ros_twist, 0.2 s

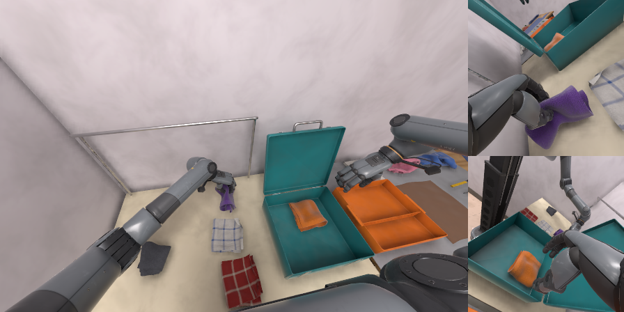R 381 -514 265, 0 2 -100, -1 100 2, 59, tips 17 9 124, 27 85 125, 6 85 124, -16 86 121. L 554 -49 89, 1 -2 -100, -1 100 -2, 10, tips 18 -37 122, 25 -63 124, 6 -64 124, -14 -60 122. Base. Head -10 45. Camera 130 -14 756, 70 -12 -71, -17 -98 0

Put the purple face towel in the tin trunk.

right_twist: {linear: {x: 0.000, y: 0.000, z: 0.000}, angular: {x: 0.00, y: 0.00, z: 0.00}}
right_gripper: {position: 0.059}
right_thumb: {thumb_x: 0.000, thumb_y: 0.000, thumb_z: 0.000}
right_index: {index_x: 0.000, index_y: 0.000, index_z: 0.000}
right_middle: {middle_x: 0.000, middle_y: 0.000, middle_z: 0.000}
right_ring: {ring_x: 0.000, ring_y: 0.000, ring_z: 0.000}
left_twist: {linear: {x: -0.004, y: -0.007, z: 0.074}, angular: {x: 0.00, y: 0.00, z: 0.00}}
left_gripper: {position: 0.000}
left_thumb: {thumb_x: 0.000, thumb_y: 0.000, thumb_z: 0.000}
left_index: {index_x: 0.000, index_y: 0.000, index_z: 0.000}
left_middle: {middle_x: 0.000, middle_y: 0.000, middle_z: 0.000}
left_ring: {ring_x: 0.000, ring_y: 0.000, ring_z: 0.000}
cmd_vel: {linear: {x: 0.000, y: 0.000}, angular: {z: 0.00}}
head: {pan: 0.00, tilt: 0.00}
